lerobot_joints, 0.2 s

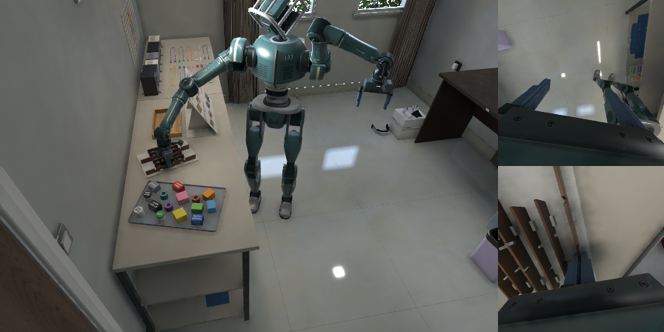R joints 59 48 -78 40 -95 67 -140, 512 -507 833, 0 -1 -100, 75 66 -1, 3. L joints 140 -10 110 108 44 72 99, 313 475 1216, 0 0 -100, 0 -100 0, 110. Torso joints 499. Base. Camera 1645 190 1984, -72 -16 -68, -21 98 0
{"right_j1.pos": 58.9, "right_j2.pos": 47.5, "right_j3.pos": -78.5, "right_j4.pos": 40.3, "right_j5.pos": -95.0, "right_j6.pos": 66.7, "right_j7.pos": -139.9, "right_grip.pos": 3, "left_j1.pos": 139.8, "left_j2.pos": -10.5, "left_j3.pos": 109.6, "left_j4.pos": 108.2, "left_j5.pos": 43.6, "left_j6.pos": 71.6, "left_j7.pos": 99.2, "left_grip.pos": 100, "t1.pos": 499.2, "forward.pos": 0.0, "left.pos": 0.0, "turn_left.pos": 0.0}

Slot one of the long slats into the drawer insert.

{"right_j1.pos": 60.8, "right_j2.pos": 50.8, "right_j3.pos": -78.7, "right_j4.pos": 46.0, "right_j5.pos": -95.7, "right_j6.pos": 69.2, "right_j7.pos": -137.1, "right_grip.pos": 0, "left_j1.pos": 139.9, "left_j2.pos": -10.4, "left_j3.pos": 109.6, "left_j4.pos": 108.2, "left_j5.pos": 43.5, "left_j6.pos": 71.6, "left_j7.pos": 99.1, "left_grip.pos": 100, "t1.pos": 499.2, "forward.pos": 0.0, "left.pos": 0.0, "turn_left.pos": 0.0}
